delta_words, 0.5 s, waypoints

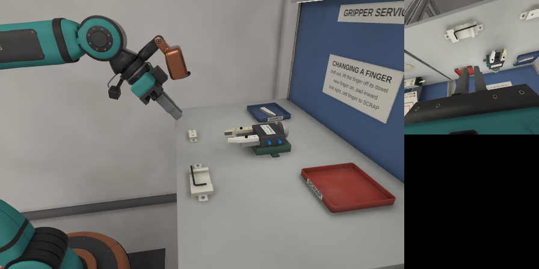R -77 215 522, 59 81 6, -10 0 99, 13. Base. Camera 1291, -3 47 88, 100 6 0

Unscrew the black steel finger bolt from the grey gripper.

R left 9 down 14 away 99 tipaway 7 cw 5 tipright 11 B500500500
